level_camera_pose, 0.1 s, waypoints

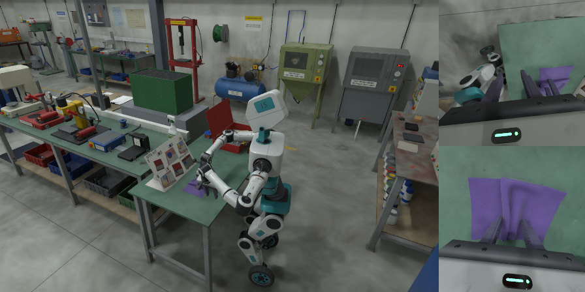R -130 1204 1507, -13 99 8, 53 0 85, 53. L -51 1069 1234, 13 95 27, -90 0 43, 50. Base. Camera 1219, 0 50 87, 100 0 0
R467801627487599508553500585053 L487767559513595527410500543050 B500500500

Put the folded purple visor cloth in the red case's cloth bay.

R468803627487599507553501585034 L487767559513595527410500544050
